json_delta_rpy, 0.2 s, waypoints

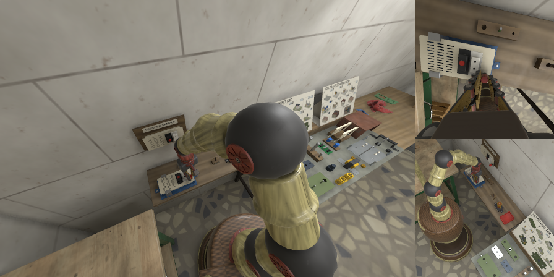R 415 227 987, 0 0 -100, 49 -87 0, 17. Camera 53 183 1726, 64 -10 -76, -15 -99 0

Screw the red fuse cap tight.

{"arm": {"position": {"x": -1.1, "y": 0.2, "z": 0.4}, "rotation": {"roll": 0.4, "pitch": 0.6, "yaw": -26.9}, "grip": 0.09}}
